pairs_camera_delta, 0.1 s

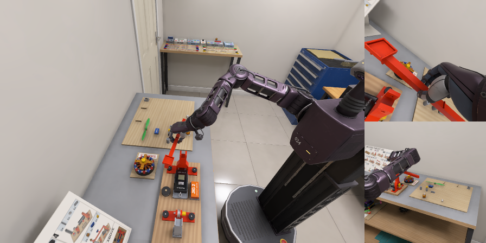R -29 88 769, -16 72 67, -96 -27 6, 12, tips 12 26 105, 19 51 105, 5 50 106, -8 35 47, -18 35 43. Base. Camera 1614, 4 -75 -66

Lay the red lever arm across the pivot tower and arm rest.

position x=+6 y=+26 z=-50 rotation rx=+0.9 ry=-4.8 rz=+0.2 grip=-12 thumb thumb_x=+0 thumb_y=+12 thumb_z=-3 index index_x=+0 index_y=-4 index_z=-1 middle middle_x=-1 middle_y=-8 middle_z=-3 ring ring_x=+0 ring_y=-1 ring_z=+1 little little_x=+0 little_y=+0 little_z=+0 | base forward=+0 left=+0 turn_left=+0.0
